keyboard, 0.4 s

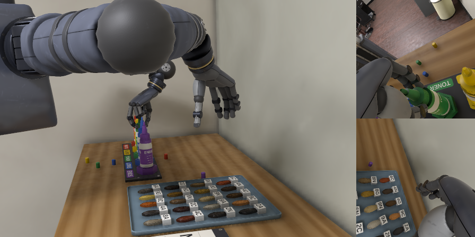R 68 158 856, 0 100 0, 57 0 82, 96, tips 15 -12 123, 21 106 124, 4 106 125, -13 107 122, -28 104 102. L -150 260 1347, 0 100 0, 91 0 41, 23, tips 15 -27 124, 24 -65 125, 6 -65 126, -10 -43 56, -22 -42 51. Base. Camera 395, -1 18 98, 100 5 0

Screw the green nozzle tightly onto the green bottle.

L> f2 w1 q1 z7 thumb -1 19 4 index 1 -11 2 middle 0 -12 3
